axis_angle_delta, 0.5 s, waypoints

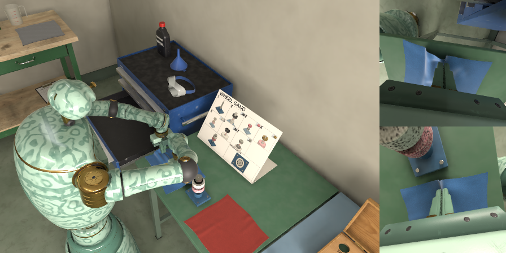R 469 -111 855, -1 -25 -97, -100 1 0, 2. L 465 101 853, -1 -1 -100, 100 -2 -1, 2. Base. Camera 24 -914 2050, 37 63 -68, 86 -51 0

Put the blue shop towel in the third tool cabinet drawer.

right position: -1.6 -0.1 12.7; rotation: -0.85 0.52 -0.06 0.3; gripper: 0.1
left position: -1.5 0.3 12.6; rotation: 0.88 0.47 -0.01 0.3; gripper: 0.4
base: 0.0 0.0 0.0
